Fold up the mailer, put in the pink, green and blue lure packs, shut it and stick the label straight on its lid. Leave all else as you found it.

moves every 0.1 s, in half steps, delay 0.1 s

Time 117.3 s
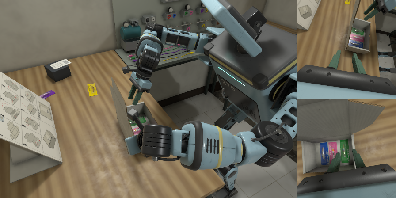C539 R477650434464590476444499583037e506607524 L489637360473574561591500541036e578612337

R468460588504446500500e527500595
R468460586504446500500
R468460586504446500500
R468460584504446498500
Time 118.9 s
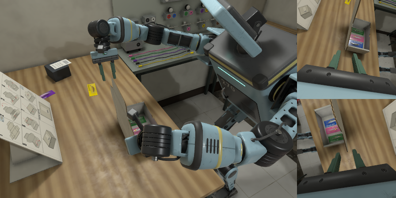C539 R454629441513594468407500463037e505602504 L489637360473574561591500541036e578612337

hold
R505532489 L492522517
R510562479502502500485e496526515 L484544534500498500486
R510568479 L483548540
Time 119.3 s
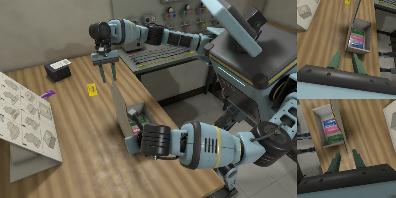C539 R455634439513594468407500463037e505603505 L488640362473574561591500541036e578613337

R506550485500500500467 L486538532500500500470
R505530491 L492522521
R502514496 L497512510
hold
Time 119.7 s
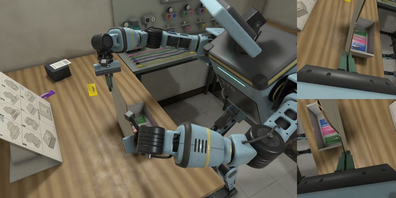C539 R456642437512594468407500463003e504608506 L485646368472574561591500542002e576618338

R500508496500502500500 L496506504500498500500
R504508498500510500500 L501506506500490500500
R508508497500520500500 L505506507500480500500
R512508499500534498500 L510506513500468500500e542492459
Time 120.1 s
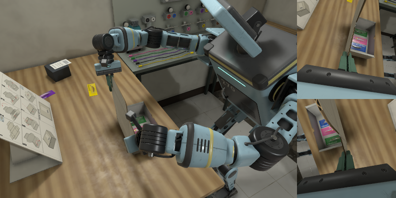C539 R457642437510594467404500471002e504609509 L486646368467574558587501549002e580618334

R518508498500546498500 L514508516500456498500
R522510497500554498500 L516508520500446498500
R524510495500560498500 L517508524500440498500e547460468
R521510493500558498500 L515508524500442498500e532446484
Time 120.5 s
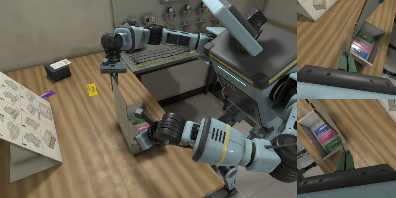C539 R461642437496594466400499509002e505608519 L489646371447574541562501578002e591612325

R519510492500554498500 L513508525500448498500e516448498
R517508490502552498500e503490506 L509508523502450498500
R517508490502554498500e502484500 L509508525502448496500e488474516
R517508488502556496500e503482494 L505508526500446496500e476496517
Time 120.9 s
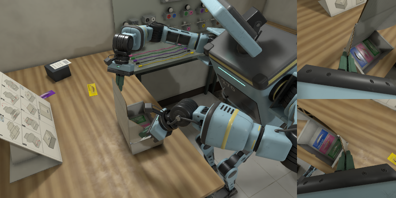C539 R465642436483594470412499548002e506605522 L491646376435574517526501596002e593603326

R516510486502558498500e500484484 L501508526500442498500e461496531
R514510484502562498500e499486474 L499508528500438498500
R514510482500562498500e501482472 L497508527500438500500
R514510484498560500500 L497510525498442504500
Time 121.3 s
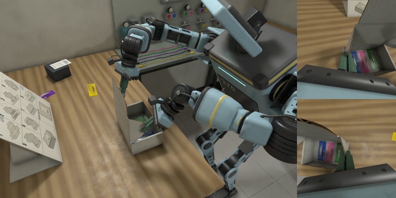C539 R468642433472593478437500578002e506602520 L492646381433574491487500599002e586601332

R515514488495552507500 L499512522497450510500
R517516494492542515500 L502516520494460517500
R520522502489526523500 L510520515491476525500
R523526507486512532500 L515526508486488532500e484512516
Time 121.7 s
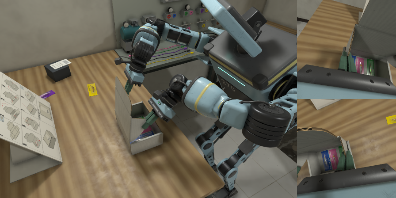C539 R472644431456589484467501594002e506599516 L492648386432565466455499589002e576600343

R523532511484504538500 L517530506482496538500e485520512
R523534511485502542500 L517532506481498541500e480530516
R523534511485502542500 L517532506481498541500e476538519
R519532510486502538500e497514506 L513528505482498536500e476538523
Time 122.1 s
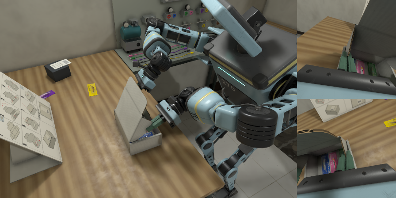C539 R478651433429566474469503595002e506604523 L496655388416533457453496588002e571607347

R513526507489502529500e494528501 L508522503485498528500e479532525
R509516505492502519518 L504514502490498519500
R506506503497502510500 L502506502493500511500
R511496505500500504538
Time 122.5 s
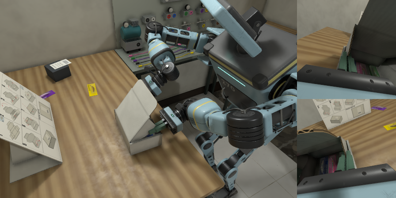C539 R480654434420552470468505595002e505608524 L497659389412517456454495589002e569611349

R532474516502494500500 L500500498498498500500
R550454528504486498500
R537444538507466495500e535466593 L500504496
R509450543511448495500
